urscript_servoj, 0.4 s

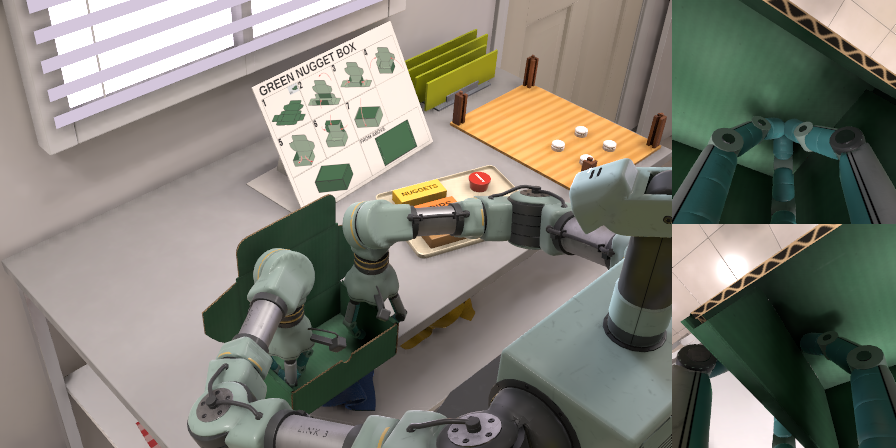R joints 67 19 -73 86 108 -121 74, 528 -87 23, 0 -4 -100, 87 50 -2, 35, tips 0 -25 146, 22 13 147, -22 12 147. L joints 65 22 -72 86 106 -118 68, 534 103 17, 1 0 -100, -86 52 -1, 0, tips 0 8 145, 7 -3 146, -6 -4 146. Torso joints 411. Base. Camera -269 710 1164, 58 -52 -63, -66 -75 0
servoj([1.1628, 0.3355, -1.2811, 1.4953, 1.8804, -2.1181, 1.2879]) # right
rq_move(193) # right
set_thumb([0.000, -0.025, 0.146]) # right
set_index([0.022, 0.013, 0.147]) # right
set_middle([-0.022, 0.012, 0.147]) # right
servoj([1.1388, 0.3840, -1.2525, 1.5008, 1.8449, -2.0584, 1.1808]) # left
rq_move(255) # left
set_thumb([0.000, 0.008, 0.145]) # left
set_index([0.007, -0.003, 0.146]) # left
set_middle([-0.006, -0.004, 0.146]) # left
set_torso([0.411])
set_base([0.000, 0.000, 0.0000])

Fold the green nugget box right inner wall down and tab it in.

servoj([1.1484, 0.3541, -1.2507, 1.5085, 1.8763, -2.0911, 1.2562]) # right
rq_move(192) # right
set_index([0.022, 0.013, 0.148]) # right
set_middle([-0.022, 0.013, 0.147]) # right
servoj([1.1277, 0.3820, -1.2535, 1.4922, 1.8368, -2.0528, 1.1720]) # left
set_thumb([0.000, 0.006, 0.145]) # left
set_index([0.002, -0.003, 0.145]) # left
set_middle([-0.003, -0.003, 0.145]) # left
set_base([0.000, 0.000, -0.0006])
